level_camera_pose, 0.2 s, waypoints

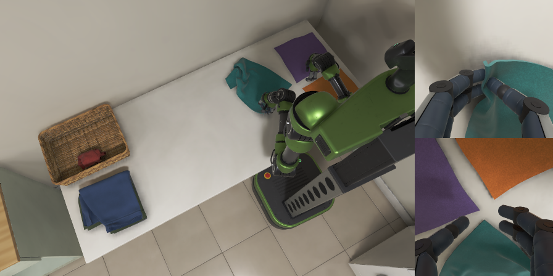R 520 1438 933, 0 100 3, 7 3 -100, 39, tips 0 -28 145, 12 27 147, -12 27 147. L 282 1516 754, 0 100 0, -82 0 57, 0, tips 0 12 145, 12 -4 146, -12 -5 147. Base. Camera 1560, -3 93 36, 100 3 0
R630859483500600503507503400039t500500500i500500500m500500500 L570879439500600500418500557000t500500500i500500500m500500500 B500500500

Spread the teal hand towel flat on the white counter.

R622862483500600504518504402039 Lt500468480i500525485m500525485
